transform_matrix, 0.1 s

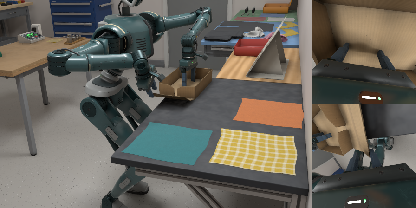R 252 -238 839, 1 57 -82, -3 -82 -57, 33. L 330 58 795, 1 0 -100, -19 -98 0, 85. Base. Camera 809 -1572 1358, -35 86 -37, 93 36 -4
right matrix: 0.999 -0.031 0.015 0.252 -0.034 -0.822 0.569 -0.238 -0.006 -0.569 -0.822 0.839; gripper: 0.033
left matrix: 0.982 -0.190 0.008 0.330 -0.190 -0.982 -0.001 0.058 0.008 0.000 -1.000 0.795; gripper: 0.085
base: 0.000 0.000 0.000

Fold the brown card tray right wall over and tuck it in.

right matrix: 0.999 -0.033 0.011 0.252 -0.034 -0.843 0.537 -0.230 -0.008 -0.537 -0.844 0.854
left matrix: 0.981 -0.193 -0.001 0.327 -0.193 -0.981 0.000 0.059 -0.001 0.000 -1.000 0.789
